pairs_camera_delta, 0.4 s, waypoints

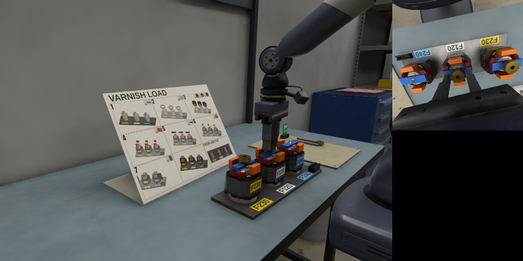R 205 37 728, 0 97 24, -63 19 -75, 38. Base. Camera 331, 0 -97 -25

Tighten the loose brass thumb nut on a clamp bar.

position x=+0 y=-1 z=+0 rotation rx=-0.4 ry=-49.6 rz=-12.7 | base forward=+0 left=+0 turn_left=+0.0
